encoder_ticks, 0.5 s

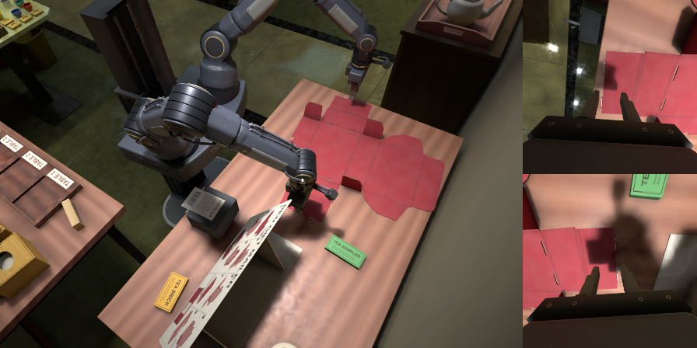R joints -1 49 4 89 -27 47 22, 525 -153 51, 0 7 -100, 1 -100 -7, 38. L joints 16 44 -9 81 -11 50 -15, 520 375 50, 0 -8 -100, 1 -100 8, 38. Torso joints 499. Base. Camera 688 -623 955, -30 47 -83, 89 45 -7
2038,2601,2098,3060,1744,2581,2303,38,2227,2546,1947,2966,1928,2622,1879,38,499,0,0,2048

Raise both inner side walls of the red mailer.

2036,2654,2083,3061,1736,2524,2321,38,2233,2597,1947,2968,1925,2566,1882,38,499,0,0,2048
